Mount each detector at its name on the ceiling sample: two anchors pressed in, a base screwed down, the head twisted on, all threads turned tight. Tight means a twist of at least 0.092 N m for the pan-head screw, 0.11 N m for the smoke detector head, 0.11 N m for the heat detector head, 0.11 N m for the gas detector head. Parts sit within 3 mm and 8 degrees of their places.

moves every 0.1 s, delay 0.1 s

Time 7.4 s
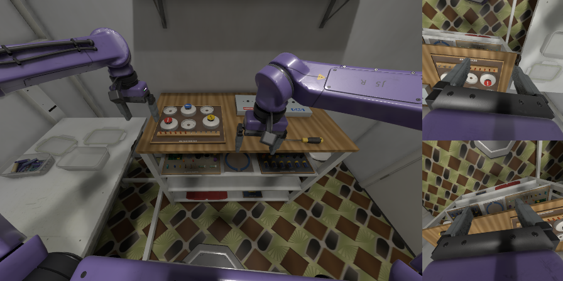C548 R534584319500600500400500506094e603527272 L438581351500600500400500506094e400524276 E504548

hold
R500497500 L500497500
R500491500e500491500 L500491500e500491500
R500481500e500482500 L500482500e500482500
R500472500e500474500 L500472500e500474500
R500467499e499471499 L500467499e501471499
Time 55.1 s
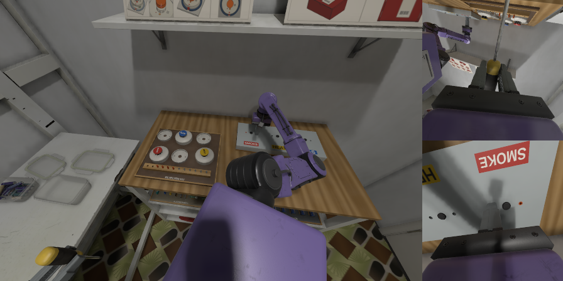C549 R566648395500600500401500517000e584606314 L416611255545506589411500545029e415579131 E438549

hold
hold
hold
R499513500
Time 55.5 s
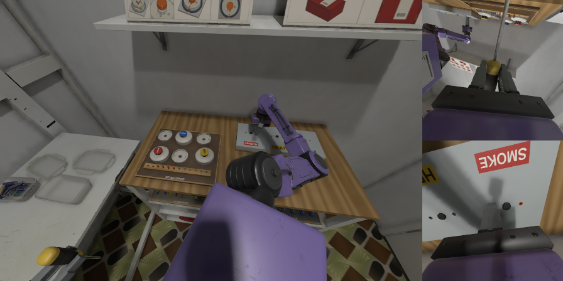C549 R566649396500600501401500517000e584605315 L416612256545505589411500545029e415580132 E438549

hold
R499512500
R499504500
R498494500
R490481500e505489502
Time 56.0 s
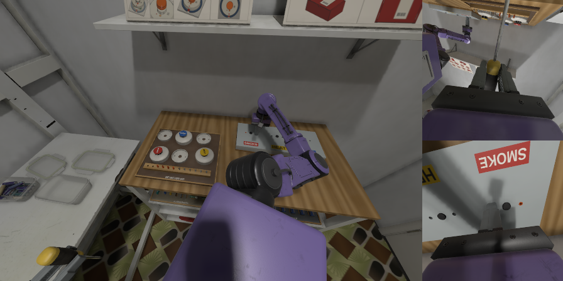C549 R566648396500600500401500517000e584605315 L416612256545505589411500545029e415579132 E438549

R479470501e504485508
R460470500e502482515
R444480501500501500540e497483522
R433491502500501500540e493484527
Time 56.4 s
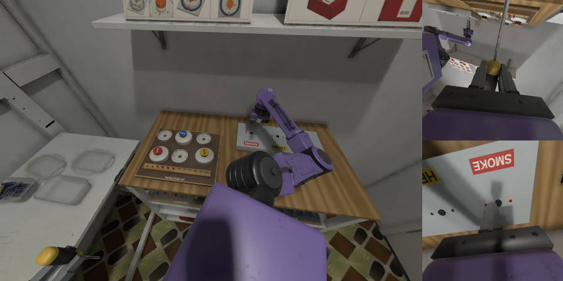C549 R560641395500600500401500517000e586600316 L416611255545506589411500545029e414579131 E438549

R428498504500501500540e488487531
R427500504500501500540e484487534
R427500503500501500536e480487537
R427499502e477484538
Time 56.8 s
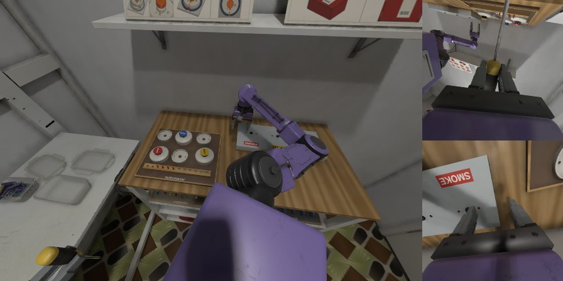C549 R537639396500600500402500518081e582595326 L416611255545506589411500545029e415579130 E438549

R427500502e474481539
R427500503e469479540
R427500504500501501500
R426499504
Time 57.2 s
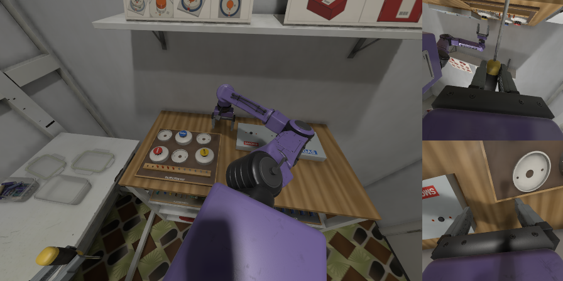C549 R513639396501600500402501519094e574589340 L416611255545506589411500545029e415579131 E438549

R426499503
R426499503
R427499503
R427499504501501501500
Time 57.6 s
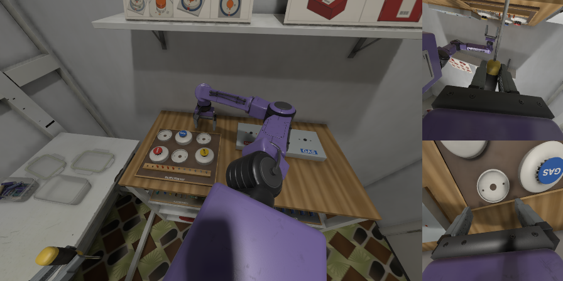C549 R488639397501600499402501519094e559578352 L416611255545506589411500545029e415579131 E438549

R427499504
R426499504
R426499504
R425499504500501501500
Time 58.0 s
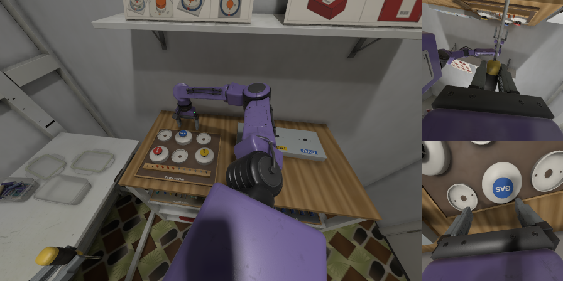C549 R464639398501600500402501520094e536566360 L416611255545506589411500545029e415579131 E438549

R427500504
R431500503
R439502503e436510486
R456505502
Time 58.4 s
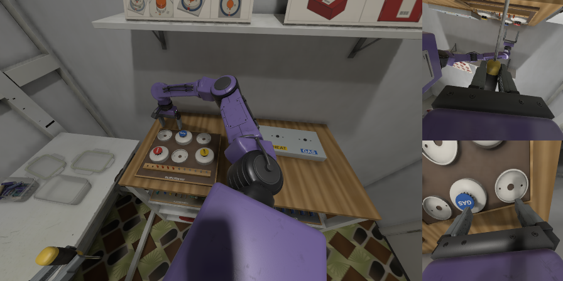C549 R440639399501600499402501522094e510562359 L416611255545506589411500545029e415579131 E438549

R474509501
R488508501501500501500
R496505501
hold
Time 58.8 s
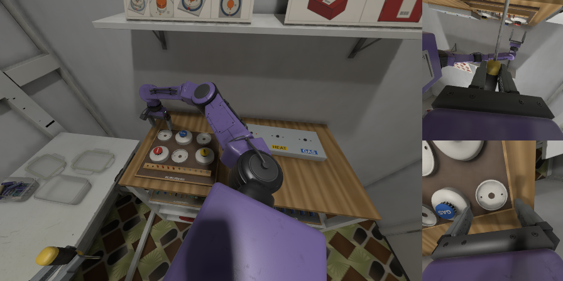C549 R429641399501600499402501521094e497566355 L416611255545506589411500545029e415579131 E438549

hold
hold
R502502497
R503506493
R504515493
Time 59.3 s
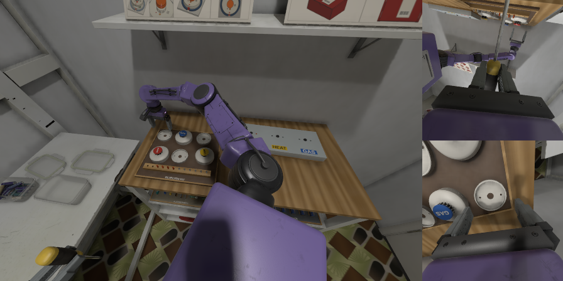C549 R428642399500600500402500521094e497566355 L416611255545506589411500545029e415579131 E438549

R502523496
R501528499
R500528500
R500524500
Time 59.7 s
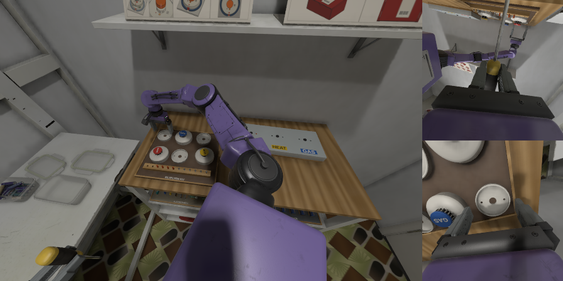C549 R429648397500600500402500521094e497568356 L416611255545506589411500545029e415579131 E438549

R500519500
R500513500
R500507500
R500504500
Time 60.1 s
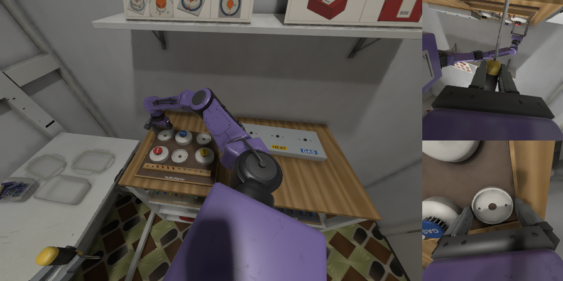C549 R429655397500600500402500522094e495571355 L416611255545506589411500545029e415579131 E438549

hold
hold
R501501500500500500460
R501501500500500500460
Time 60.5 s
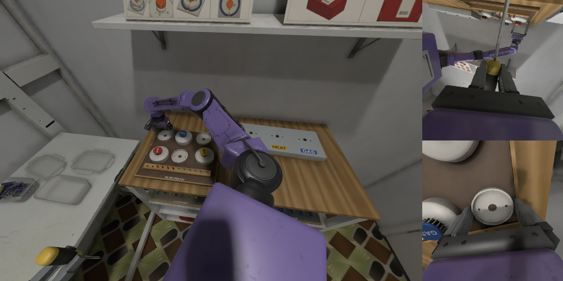C549 R429656397500600500402500521094e495571355 L416611255545506589411500545029e414579131 E438549

R501501500500500500460
R501501500500500500490
R501498500500500500490
R500484500500500500490
R502467500e510486505
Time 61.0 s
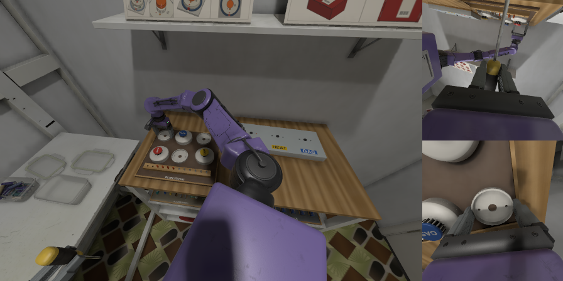C549 R429656397500600500402500522086e496571355 L416611255545506589411500545029e415579131 E438549

R509452501500497500500e521478507
R521450501500494499500e533476508
R539461502500490499500e547481511
R554477504499487500500
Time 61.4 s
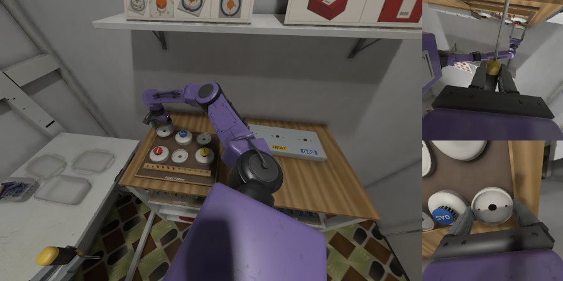C549 R432644398500600501402499519086e502565357 L416611255545506589411500545029e415579131 E438549

R565491505499486500500
R569498505499485500500
R569500505500485499500
R569500504500484499500
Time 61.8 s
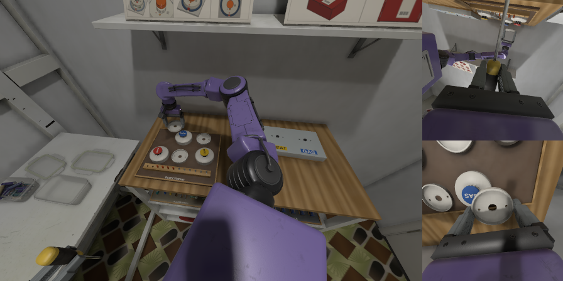C549 R450638399499600500400499504086e523563360 L416611255545506589411500545029e415579131 E438549

R567501504500484499500
R565501504499485499500
R557501504499487499500
R546501504499490499500
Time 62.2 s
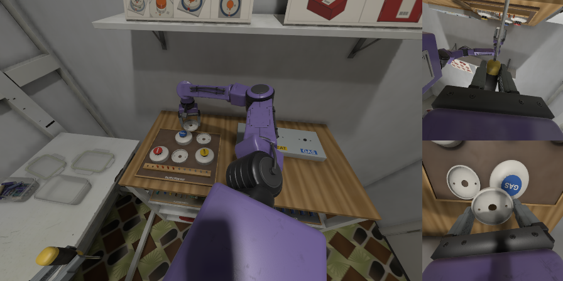C549 R473637401499600500401499486086e544569358 L416611255545506589411500545029e415579131 E438549

R529501502500494499500
hold
hold
hold
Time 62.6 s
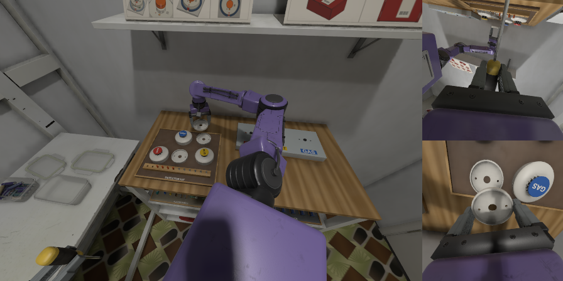C549 R484638402500600500403500477086e554575355 L416611255545506589411500545029e414579131 E438549

hold
hold
B500500496
B500500484
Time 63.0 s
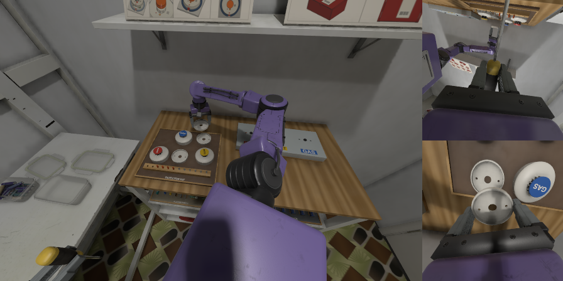C549 R485638402500600500403500477086e554575355 L416611255545506589411500545029e415579131 E438549

B500500466
R502500501 L501500501 B500500448
R503501501 B500500436
R503500501 L502499502 B500500429
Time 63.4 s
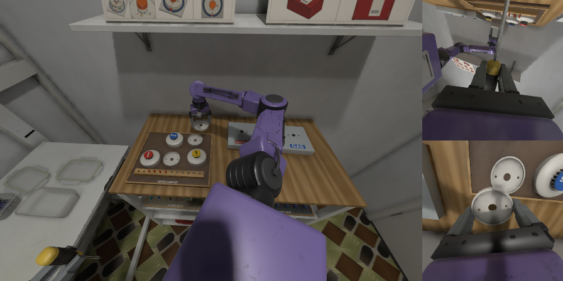C549 R485638402500600500403500477086e551575356 L416611255545506589411500545029e417579129 E438549

R502500500 L501499501 B500500428
B500500432
B500500441
B500500455
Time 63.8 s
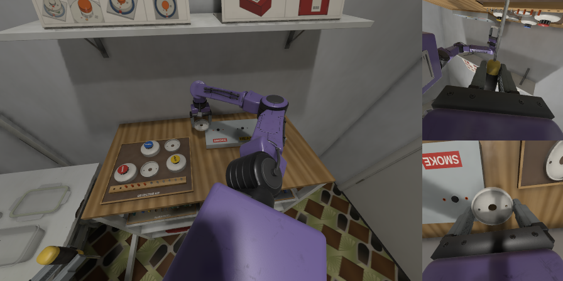C549 R485638402500600500403500477086e552576355 L416611255545506589411500545029e416579129 E438549

R499499499 B500500473
R498499499
R497499499 L499500497
hold
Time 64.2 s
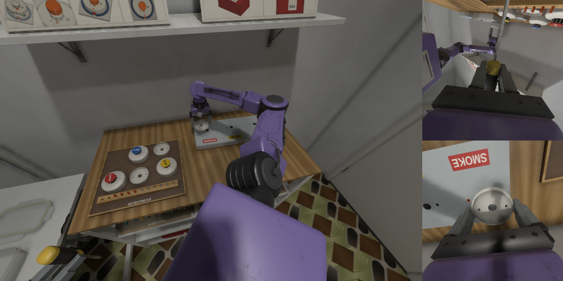C549 R485638402500600500403500477086e554576354 L416611255545506589411500545029e414579131 E438549

hold
hold
hold
R511503499
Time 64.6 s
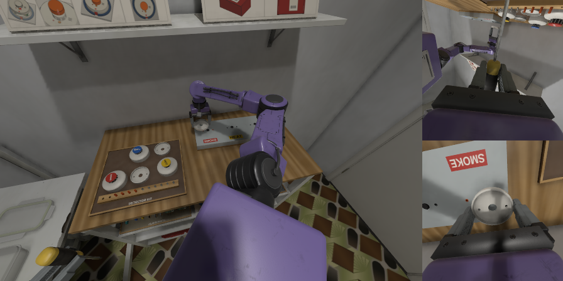C549 R485638402500600500403500477086e554575355 L416611255545506589411500545029e415579130 E438549

R521505498
R529507497
R529508498
R520509499
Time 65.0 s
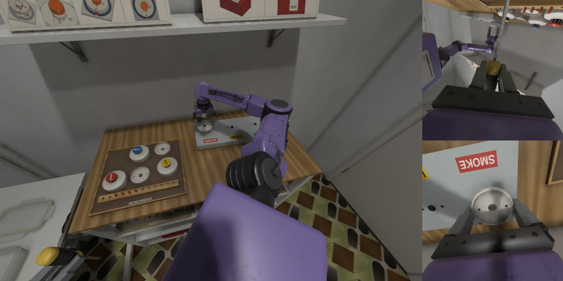C549 R491639402500600500403500477086e558579353 L416611255545506589411500545029e415579131 E438549

R510510500
R503507500
R500504500
hold
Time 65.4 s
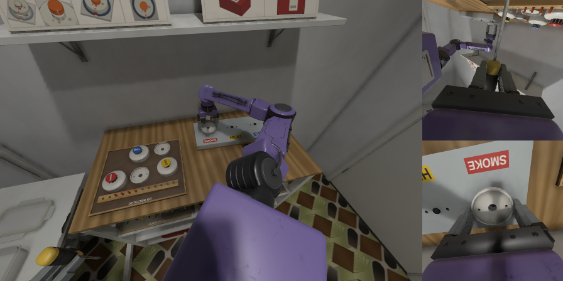C549 R495642402500600500403500477086e562581350 L416611255545506589411500545029e415579130 E438549

hold
hold
R499505500500501500500
R498510500
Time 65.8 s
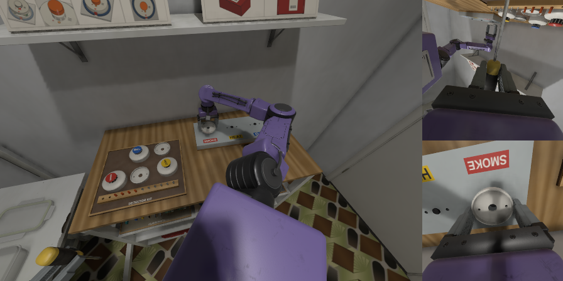C549 R495643402500600500403500477086e561581351 L416611255545506589411500545029e415579131 E438549

R498513500
R499512500
R500509500
R500507500
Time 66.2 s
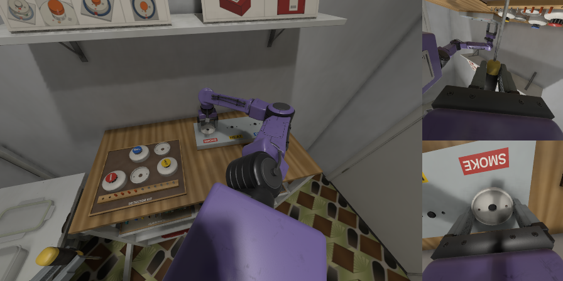C549 R494647402500600500402500478086e561581351 L416611255545506589411500545029e415579130 E438549

hold
hold
hold
R500504500500500499510
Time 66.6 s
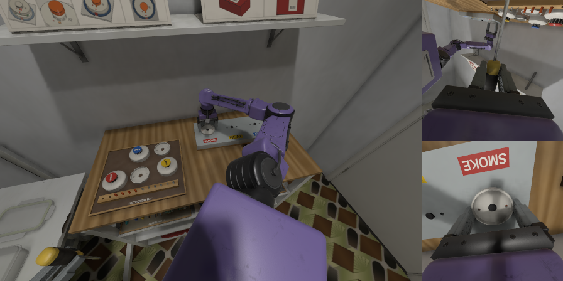C549 R494647402500600500402500478086e560581352 L416611255545506589411500545029e415579131 E438549

hold
R500503500
hold
R500498499
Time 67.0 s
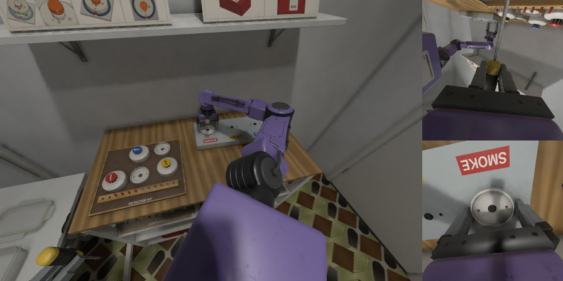C549 R494648402500600500402500478094e560581351 L416611255545506589411500545029e415579130 E438549

R500492499
R499484499
R495476493
R488473485
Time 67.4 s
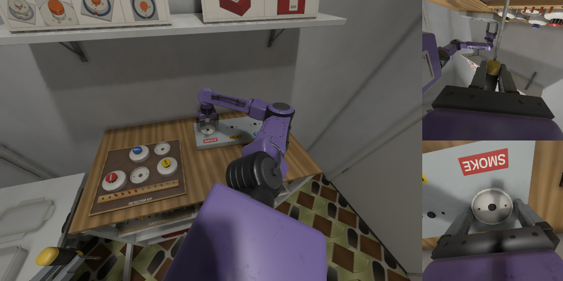C549 R494645401500600500402500478094e561581351 L416611255545506589411500545029e415579130 E438549

R477478470
R467487459500500500460
R460495450500500500460
R458499447500499500460
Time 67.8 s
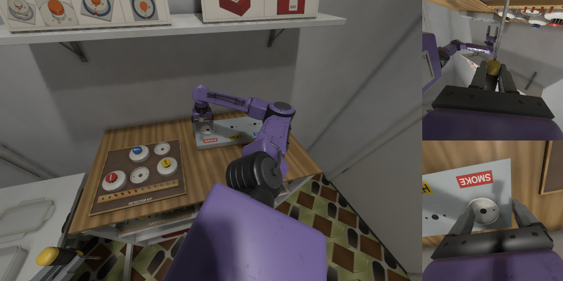C549 R486638392500600501402500478068e560580351 L416611255545506589411500545029e415579131 E438549

R458500446499499500466
R458500447
R458500447
R458500447
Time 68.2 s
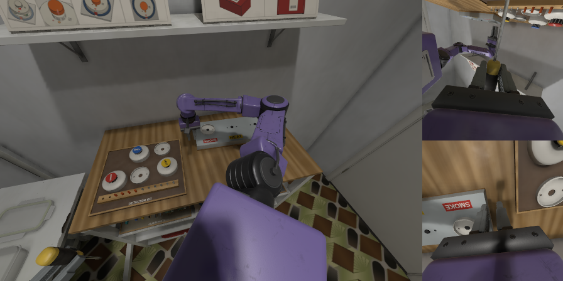C549 R473638374501600500403501477020e555576355 L416611255545506589411500545029e415579131 E438549

R458500446
R457500446
R457500446
R457500447
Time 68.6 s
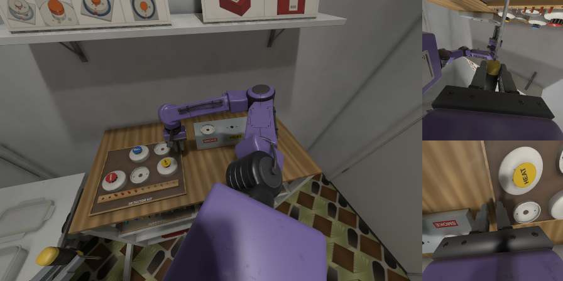C549 R459638356501600500403501477020e543568359 L416611255545506589411500545029e415579131 E438549

R458500447
R458500447500499501500
R457499447e442481495
R457499447e441485491
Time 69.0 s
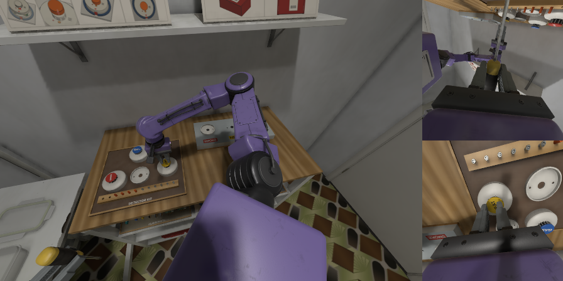C549 R445638338501600501403501477020e524559360 L416611255545506589411500545029e415579131 E438549

R457500447e439488486
R458502448e442490483
R461506452e446494481
R467510459e455499482
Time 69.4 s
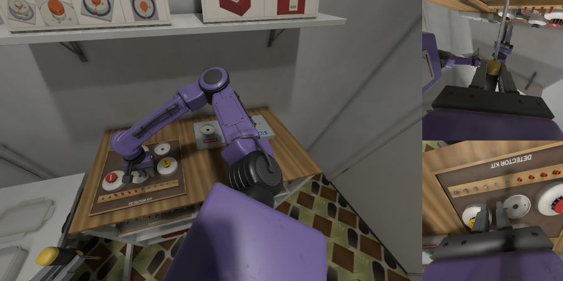C549 R431639320501600501403501476020e504554356 L416611255545506589411500545029e415579131 E438549

R478514473
R488515486
R495511496
hold
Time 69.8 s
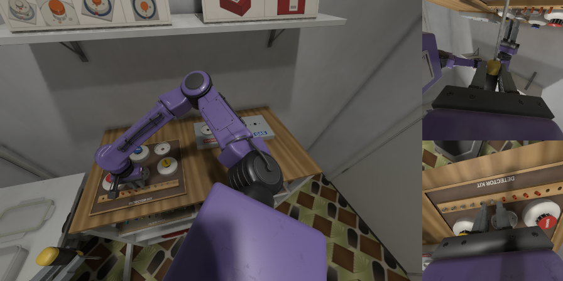C549 R424643311501600501403501476020e491555351 L416611255545506589411500545029e415579131 E438549

hold
hold
hold
R501507500
R502514500
